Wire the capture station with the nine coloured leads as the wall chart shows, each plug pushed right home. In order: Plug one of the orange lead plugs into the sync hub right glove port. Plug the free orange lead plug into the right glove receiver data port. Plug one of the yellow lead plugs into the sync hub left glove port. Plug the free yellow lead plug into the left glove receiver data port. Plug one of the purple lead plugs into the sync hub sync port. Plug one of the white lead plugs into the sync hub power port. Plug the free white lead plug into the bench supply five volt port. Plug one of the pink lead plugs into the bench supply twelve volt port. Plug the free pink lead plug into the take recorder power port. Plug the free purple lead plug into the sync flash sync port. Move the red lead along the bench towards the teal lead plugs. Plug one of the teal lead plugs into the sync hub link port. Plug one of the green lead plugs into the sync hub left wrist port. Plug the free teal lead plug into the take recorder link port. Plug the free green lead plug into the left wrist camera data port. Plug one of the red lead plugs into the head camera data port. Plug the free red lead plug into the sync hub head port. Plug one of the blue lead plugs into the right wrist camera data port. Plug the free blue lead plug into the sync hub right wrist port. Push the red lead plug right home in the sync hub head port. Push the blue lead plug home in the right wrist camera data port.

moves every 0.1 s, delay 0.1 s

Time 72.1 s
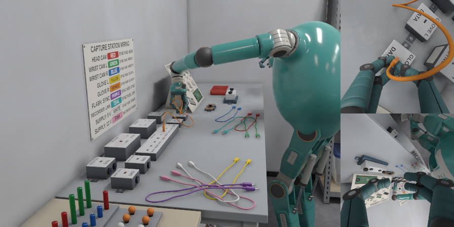C514 R647568819455567441562475425025t500478629i512520630m488521630e733517811 L503607701503592462407488465000t500502641i512488648m488506642e534535660

hold
hold
L499506495
L499503495
L498502494
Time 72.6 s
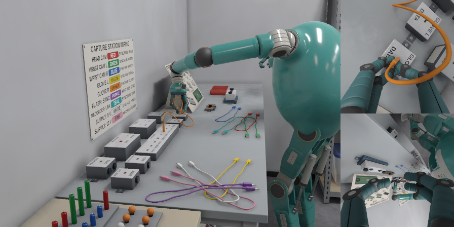C514 R646568819455567441562475425025t500478629i512520630m488521630e733517811 L503607701503592461407488465000t500502641i512488648m488506642e534535660

L497502494
L496503494t500477485i500534481
L496504494
hold
hold
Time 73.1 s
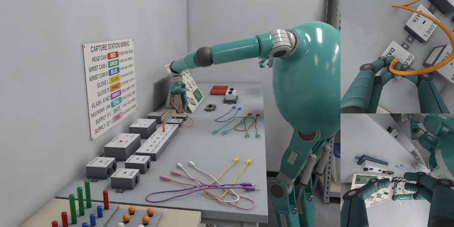C514 R646567819455567441562475425025t500478629i512520630m488521630e733517811 L502606700503592462407489465000t500501641i512487648m488506642e534534659

L496503495
L496502495
L495502495t500478486i500535480
L494502494
hold
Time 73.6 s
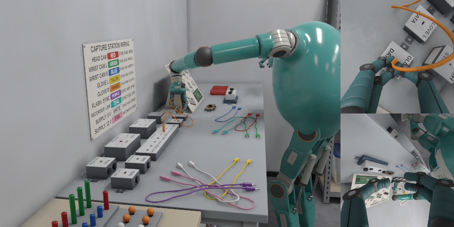C514 R646568819455567441562475425025t500478629i512520630m488521630e733517811 L502606699503592462407489465000t500501641i512487648m488506642e534534658

hold
hold
L495504496t500479486i500536479
L495505496
L496506497
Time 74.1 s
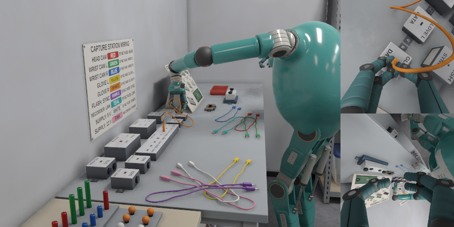C514 R646567818455567441562475425025t500478629i512520630m488521630e733517811 L501606699503592462407489465000t500501641i512487648m488506642e534534658

L496508497
L496511497
L495513496
L495514496t500477484i500533483
L495516496
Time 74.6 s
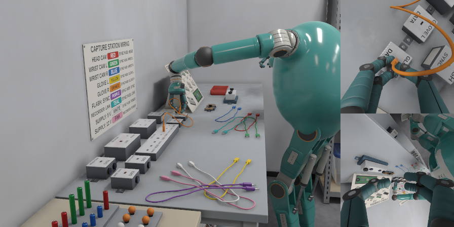C514 R647568818455567441562475425025t500478629i512520630m488521630e733517811 L501606699503592462407489465000t500500640i512486648m488506642e534534659

L495517495
L495515496
hold
hold
hold
hold
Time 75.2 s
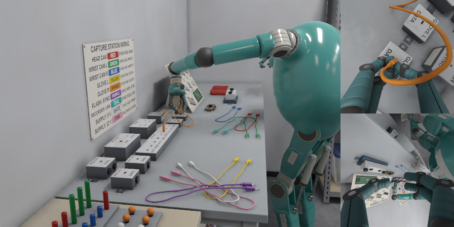C514 R647568818455567441562475425025t500478629i512520630m488521630e733517811 L501607699504592461407489465000t500500640i512486648m488508641e534535660

L496511497
L497507497
L498502498
L499496499
L502488501
L504481504t500480486i500532482m500513491
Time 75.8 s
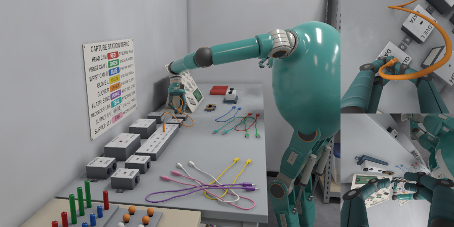C514 R646567818455567441562475425025t500478629i512520630m488521630e733517811 L501606699503592461407488465000t500500640i512486649m488508641e533533658

L505481505t500485491i500527486m500509494
L505485505t500490495i500523489m500505497
L503492503500500500500t500494498i500519492m500502500
Lt500493497m500502499
hold
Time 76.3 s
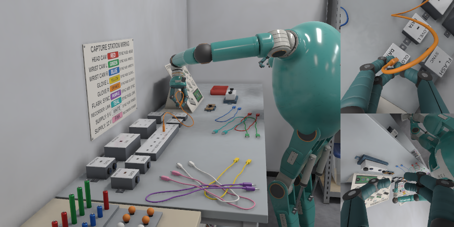C514 R646567818455567441562475425025t500478629i512520630m488521630e733517811 L503598701502592462407488465000t500501642i512486649m488506643e533530658

hold
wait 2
L500502500
hold
L500502500
hold
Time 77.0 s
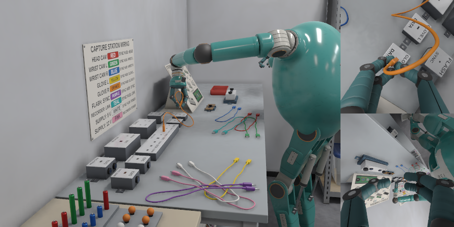C514 R646567818455567441562475425025t500478629i512520630m488521630e733517811 L503598701502592462407488465000t500501642i512486649m488506643e533530658

hold
Lt500494497i500514494
L500500500t500498499i500505498m500501499
Lt500501500i500499500m500499500
L500499500t500502500i500498500m500498500
L500498502t500504500i500498499m500496500
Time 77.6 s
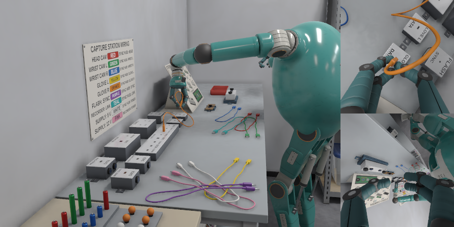C514 R646567818455567441562475425025t500478629i512520630m488521630e733517811 L503598701502592462407488465000t500502642i512483649m488505643e533530658

L500496504t500505500i500497499m500495500
L500492508t500511503i500497498m500483503
L500487512t500513504i500499498m500481505
L501480516500501500500t500514505i500501498m500480506
L502476518501502499500t500515505i500502499m500481506
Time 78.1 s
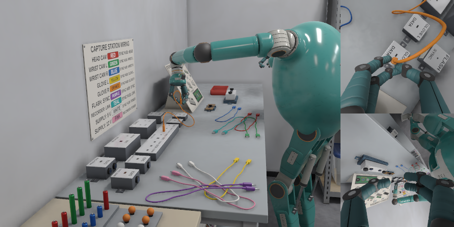C514 R646567818455567441562475425025t500478629i512520630m488521630e733517811 L503592706502592462407488466003t500508642i512480647m488496643e533528663

L505476515505504497500i500502500m500487504
L509478510509506495500i500503500e498486490
L515482503513510493500t500501501
L519486499517513491500
L521489496519514489500
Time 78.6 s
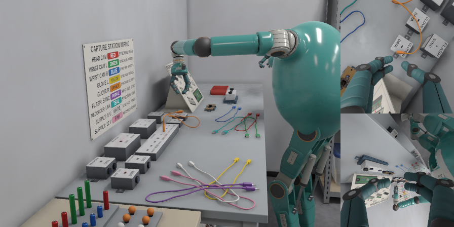C514 R646567818455567441562475425025t500478629i512520630m488521630e733517811 L508582712506597477403500477017t500518645i512483647m488484647e533522655

L521489496519515488500t500499500m500501500
L521490496519515489500
L520490496519514489500
L519490496519514488500
L518491496519515488500
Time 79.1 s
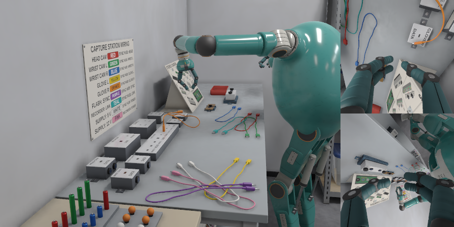C514 R646567818455567441562475425025t500478629i512520630m488521630e733517811 L520575711522597511403521509016t500517645i512484647m488484647e535521635

L518492496519515489500
L517492497519515489500
L517491497519515489500
L516492497519514489500
L514494498518513490500
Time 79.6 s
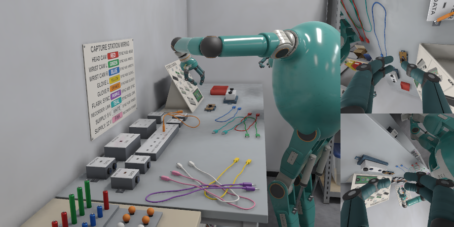C514 R646567818455567441562475425025t500478629i512520630m488521630e733517811 L530570710546582535416528546016t500517645i512484647m488484647e538522624

L510495498515512491500
L506497499511509493500
L503499500507505496500
hold
hold
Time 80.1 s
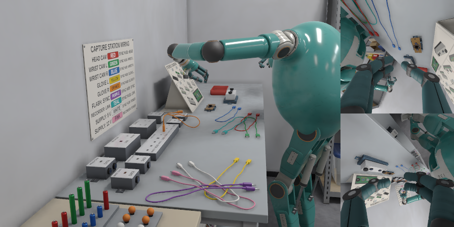C514 R646567818455567441562475425025t500478629i512520630m488521630e733517811 L534568710561567543428525564016t500517645i512484647m488484647e539526623

hold
hold
L500500500
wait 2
Lt500503501i500497501m500497501
Lt500517505i500484504m500483504
Lt500535505i500465504m500464504
Lt500549500i500455500m500455500
Lt500539497i500458496m500458496
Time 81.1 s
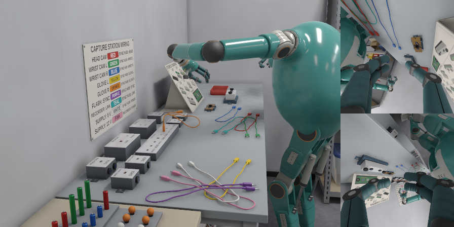C514 R646568818455567441562475425025t500478629i512520630m488521630e733517811 L534568710561567543428525564080t500550651i512453652m488453651e539526623

Lt500525495m500473495
Lt500511496
hold
hold
L504503505499501503500t500492500i500508500m500508500
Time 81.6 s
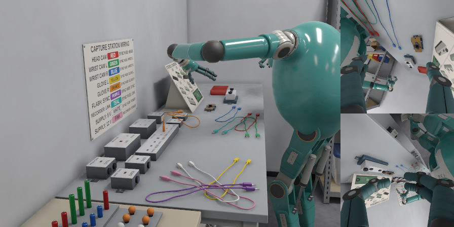C514 R646568818455567441562475425025t500478629i512520630m488521630e733517811 L534568710561567543428525564126t500575646i512427647m488426647e539526623

L509506513497502507500t500488500i500511500m500512500
L515512525494502512500t500488500i500510500m500511500
L521517535491503518500t500491499i500509499m500510499
L525521541490504522500t500494499i500510499m500511499
L528523544489505524500t500495500i500510500m500511500
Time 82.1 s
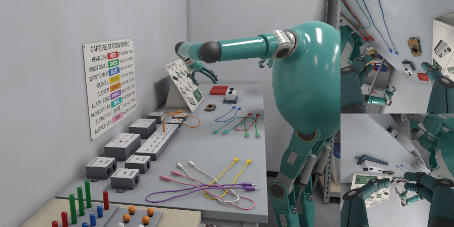C514 R646568818455567441562475425025t500478629i512520630m488521630e733517811 L542576725543586529426515566098t500559645i512443647m488444646e535528637

L529524545489505524500t500494500i500511500m500512500
L527523544490504524500t500493500i500512497m500513495
L523520538490504523500t500492500i500511494m500512491
L518515530491503520500t500492500i500513487m500513485
L511509519494502514500t500492497i500512487m500511489
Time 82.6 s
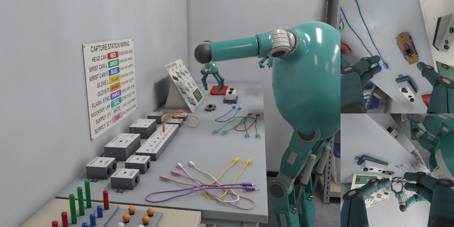C514 R646568819455567441562475425025t500478629i512520630m488521630e733517811 L554588747505600505429500570069t500549646i512462640m488464637e535531672

L505505509497501509500t500491493i500511490m500510493
Lt500491490i500510496m500510498
Lt500487487i500509499m500506499
Lt500489491i500505500m500505500
L501500500t500492495i500505500m500505500
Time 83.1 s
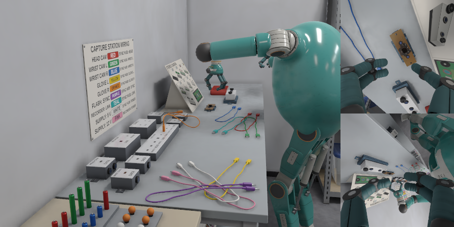C514 R646567818455567441562475425025t500478629i512520630m488521630e733517811 L555589749497600502430497571039t500533633i512476631m488477631e536530677

Lt500495498i500504500
Lt500495500
Lt500493500 B500497503
Lt500495499i500502499m500502499 B501493509
Lt500499500i500500499m500501500 B502488514
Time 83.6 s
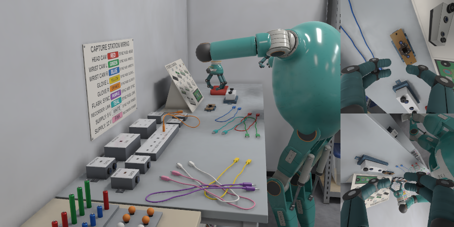C514 R646567819456567440562475426025t500478629i512520630m488521630e732517813 L556589749498600502429497570025t500523630i512481631m488481631e537530677

Lt500498499i500502499m500502499 B503484519
Lt500494497i500505498m500505498 B504480524
Lt500498500i500499500m500499500 B505476528
Li500498501 B505473532
B505470535
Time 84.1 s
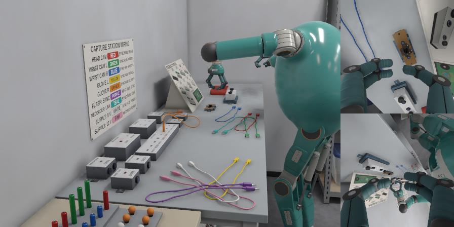C514 R640567826461567437568475431025t500478629i512520630m488521630e727517829 L557589748498600502423497564019t500519628i512483629m488483630e546530675

B506468538
B507466541
B507465543
B507464543
B507463544
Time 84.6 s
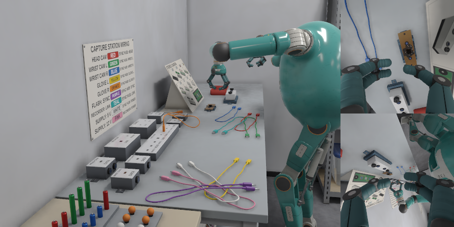C514 R630568837472567431578475443025t500478629i512520630m488521630e714517853 L559589747497600502414497551022t500520629i512481631m488481630e560530673

B507463544
B507464543
B507466541
B507468539
B506469537
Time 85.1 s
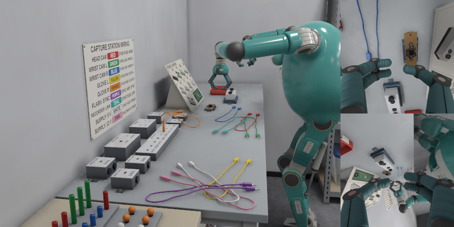C514 R617568847483567428587475457025t500478629i512520630m488521630e698517877 L562589747497600501407497536022t500520629i512481631m488481630e575530673

B505472534
B504475530
B504479525
B503483521
B502487516
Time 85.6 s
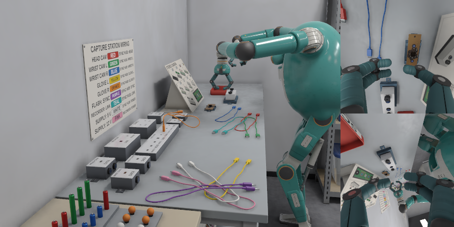C514 R607568853492567426591475468025t500478629i512520630m488521630e685517890 L564589747497600501403497525022t500520629i512481631m488481630e585530675

B502490511
B501495506
hold
hold
hold
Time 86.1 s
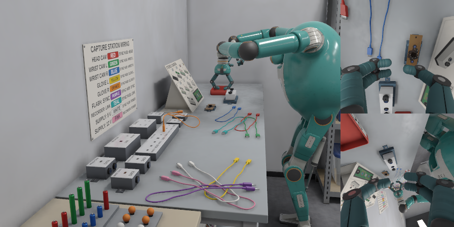C514 R605567853494567426592475470025t500478629i512520630m488521630e682517893 L565589746497600501403497522022t500520629i512481631m488481630e587530675

hold
hold
L496506499
L491512498
L485521498
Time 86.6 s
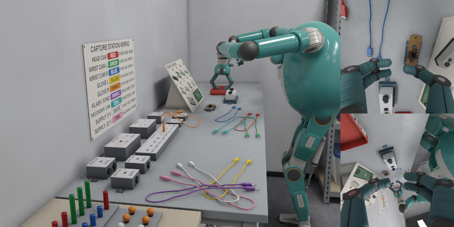C514 R605568853494567426592475470025t500478629i512520630m488521630e682517893 L563591746497600501403497522022t500520629i512481631m488481630e587532675

L479528498
L477531496
L478530496
L483523497
L489515498
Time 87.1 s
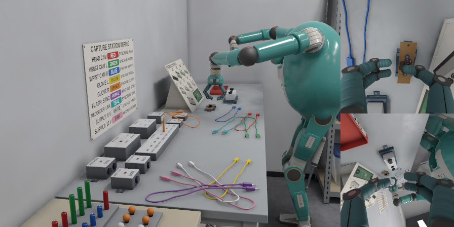C514 R605568853494567426592475470025t500478629i512520630m488521630e682517893 L552607743497600501403497522022t500520629i512481631m488481630e587539678

L495508499
L498502500
hold
hold
hold
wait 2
